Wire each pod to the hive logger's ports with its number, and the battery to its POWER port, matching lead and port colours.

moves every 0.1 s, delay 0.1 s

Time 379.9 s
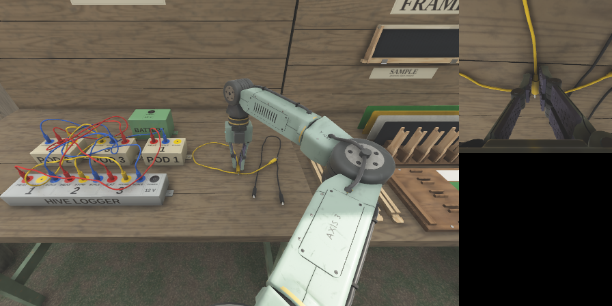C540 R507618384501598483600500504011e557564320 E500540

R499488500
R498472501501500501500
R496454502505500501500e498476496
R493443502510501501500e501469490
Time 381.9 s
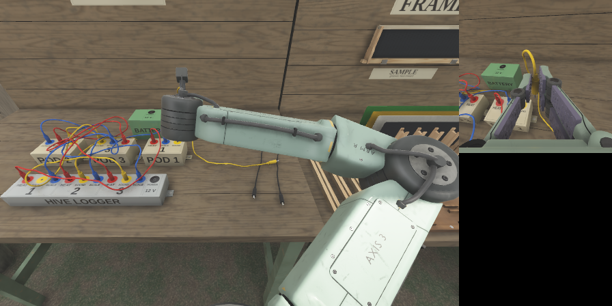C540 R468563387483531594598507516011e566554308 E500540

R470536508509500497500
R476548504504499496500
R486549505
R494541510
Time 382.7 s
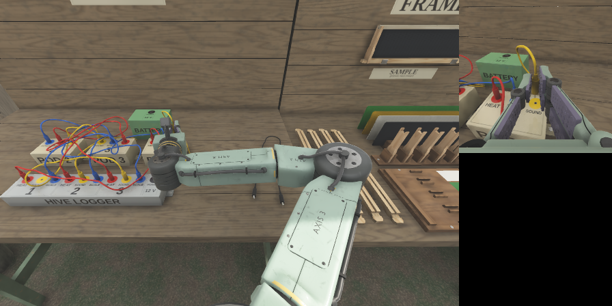C540 R453591397483517597598500518011e553570324 E500540

hold
hold
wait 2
R500499500
hold
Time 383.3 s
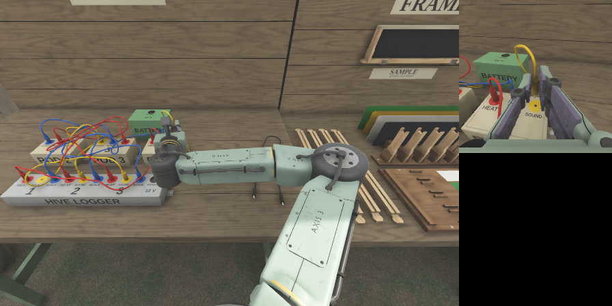C540 R453592398483517597598500518011e552570324 E500540

hold
hold
R500506500e501501500
R500512500500500499500e499502501
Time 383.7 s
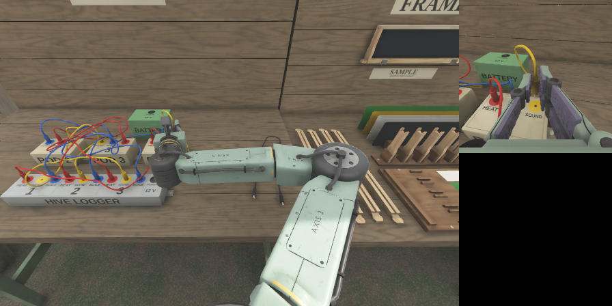C540 R453592398483517597598500518011e552570324 E500540

R500514500
R500513500
R500510500
R500508500
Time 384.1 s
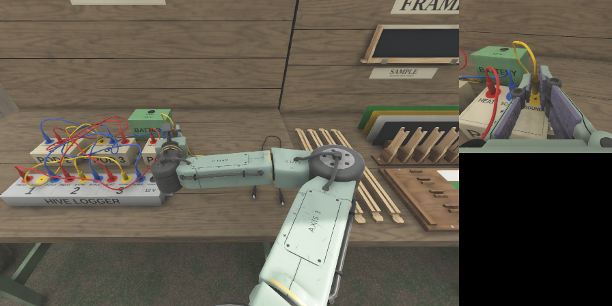C540 R453597398483517597598499518011e552572325 E500540

R500505500
hold
hold
R500505500
R500509500498500499500
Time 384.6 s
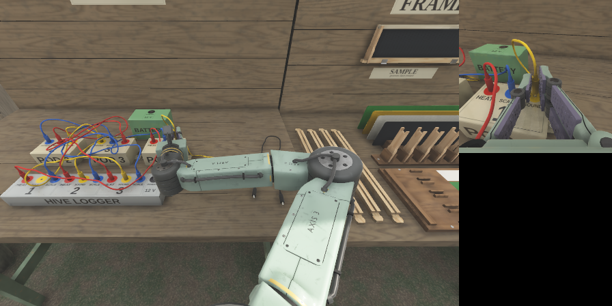C540 R453598398483517597598499518011e552573325 E500540

R499513501496500499500
R500515501495500499500
R500513500
R500510500
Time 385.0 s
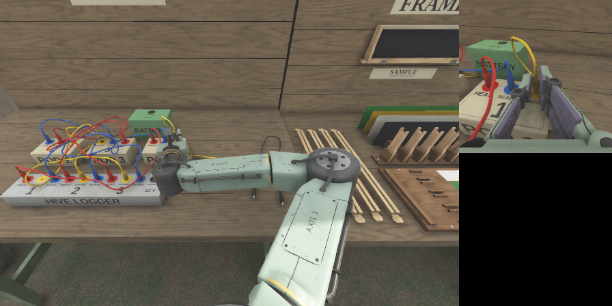C540 R453601398483519597598498518011e551574326 E500540

R500504500499500500500
R500499500502500500500
R500497500
hold
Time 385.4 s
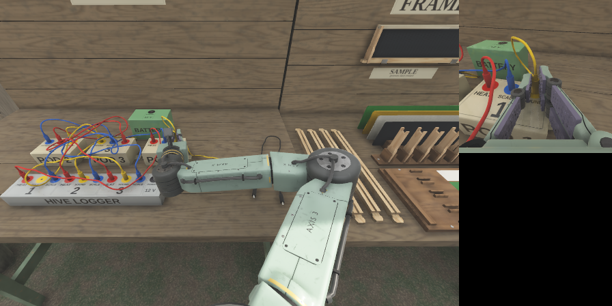C540 R453601398483518597598498518011e551574325 E500540

hold
R500497500501500501515
hold
hold
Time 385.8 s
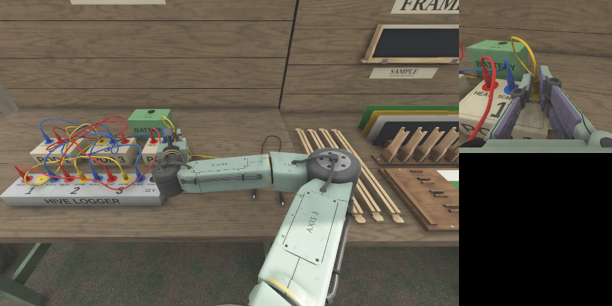C540 R453601398483518597598498518011e552574325 E500540

hold
R500502500
hold
hold
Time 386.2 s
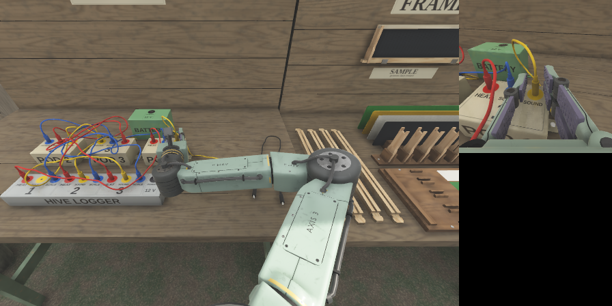C540 R453600398483517597598499518026e552574325 E500540

hold
hold
hold
R500501500
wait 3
R502496489
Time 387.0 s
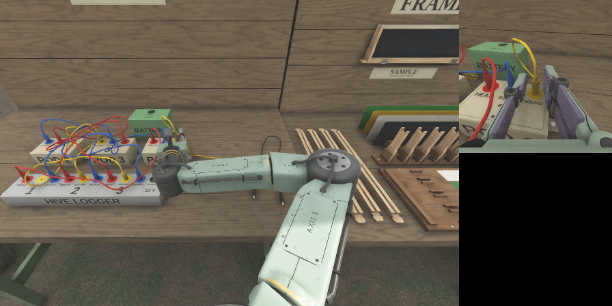C540 R453600398483517597598499518026e552574325 E500540

R504490479
R503480478497500499500
R500473484492500498500
R502473487488500498500
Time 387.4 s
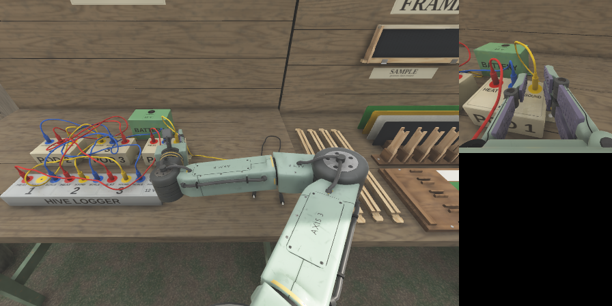C540 R454596391483519597598499518026e554571323 E500540

R506477488487500498500
R511480487486500497500
R514481484485500497500
R518482480485500498500
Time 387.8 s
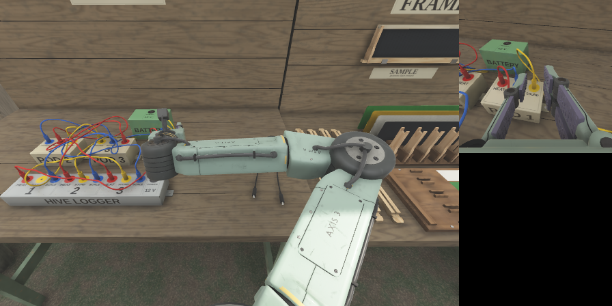C540 R457586386484537591598498518026e556559319 E500540

R521482476485500498500
R523481478484500497500
R524480483485500497500e513482478
R526476495490500499500
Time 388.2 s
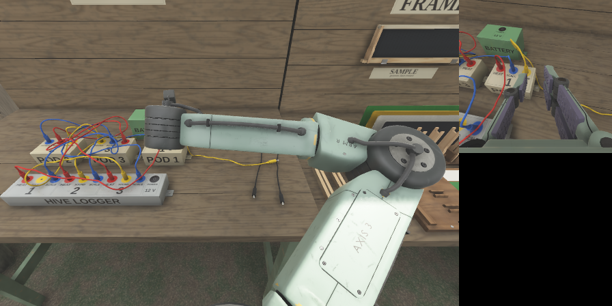C540 R465578376486557581598499518026e562551310 E500540

R526473507
R523476512
R517482511500501500500
R510489507
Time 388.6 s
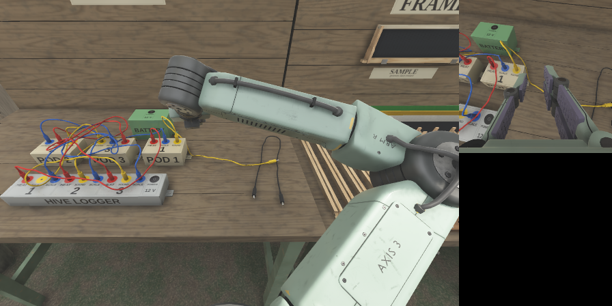C540 R475567377486564575598500519026e568549303 E500540

hold
hold
hold
R510500501500501502500
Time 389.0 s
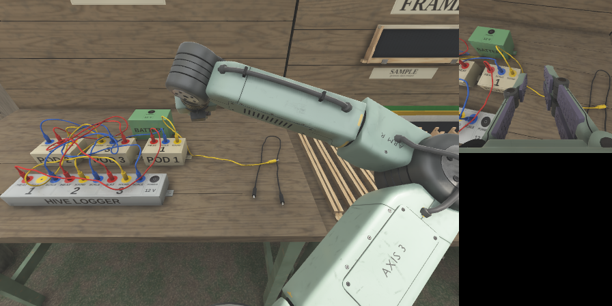C540 R478565379486564575598500518026e568549302 E500540

R520499503499503504500
R522499504498509511500
R518499503497515518500
R517499503496518521500e508512494
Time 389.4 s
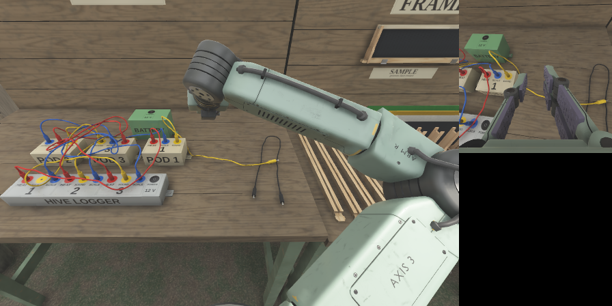C540 R485564380486564575599512509026e572553299 E500540

R516499504496519521500e506509495
R516499504496519521500e506511496
R515499505496518521500e505512497
R515500505496518521500
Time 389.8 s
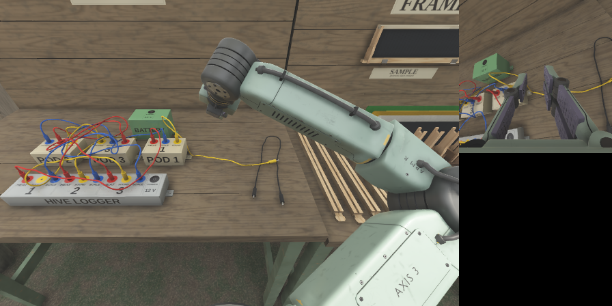C540 R492564381486564575589542481026e575558297 E500540

R515500505496519521500
R514500505496519522500
R514500505497519522500
R514500506497518521500
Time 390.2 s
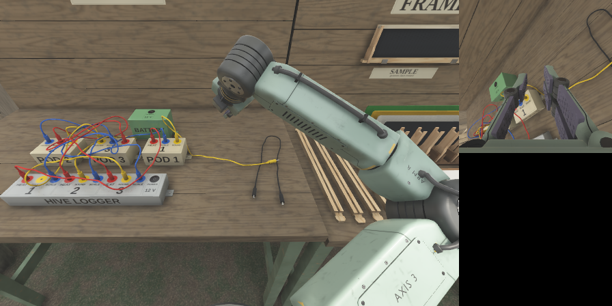C540 R498564384486564575563565456026e577563296 E500540

R514500506496518521500e503510498
R513500506495518521500e502508499
R513500506495519521500e501509501
R512501506494519520500e499506503
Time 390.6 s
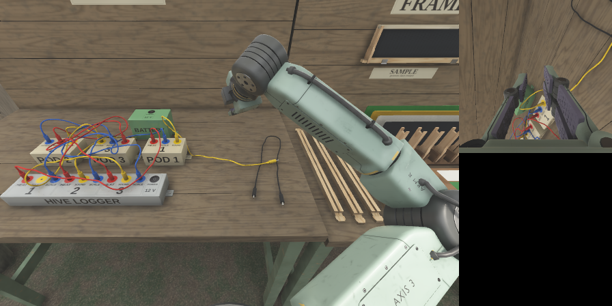C540 R504564386486565575526575440026e578568296 E500540

R512501507494519520500
R512500507493519519500
R512500507493520519500
R511501507493520518500
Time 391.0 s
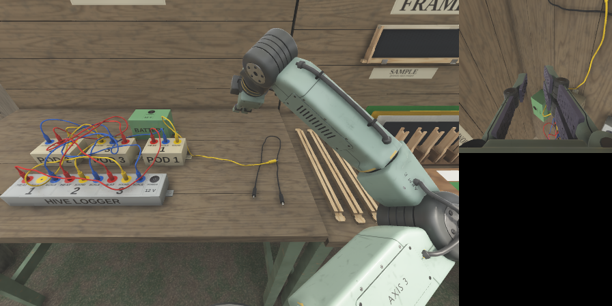C540 R510564389488568572484570431026e577571298 E500540

R511502507493520518500
R512502507493521518500e497497504
R511502507493521517500
R511502507493521517500
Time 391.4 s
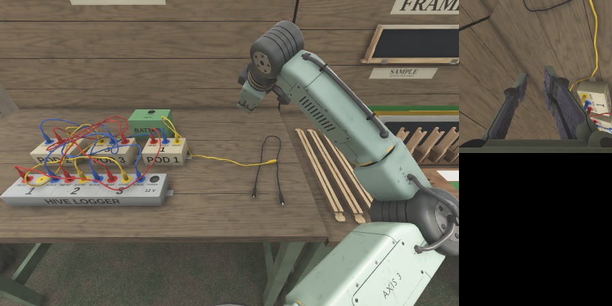C540 R515565392490573568446554435026e576572300 E500540

R510502508493522517500
R511503508493522516500
R510503508493522516500
R510504508494523515500
